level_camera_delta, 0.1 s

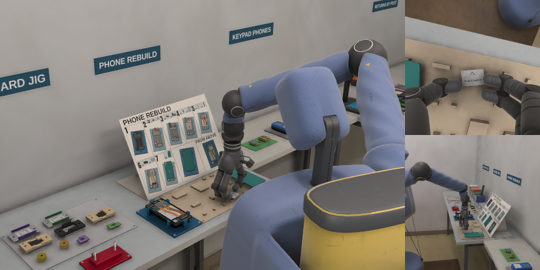R 107 923 1607, 0 100 0, -62 0 -79, 34, tips 0 -29 159, 15 27 160, -15 27 160. Base. Camera 935, 0 40 92, 100 -1 0

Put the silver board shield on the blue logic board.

R500500500500500500494t500503499i500497499m500497499 B500500500
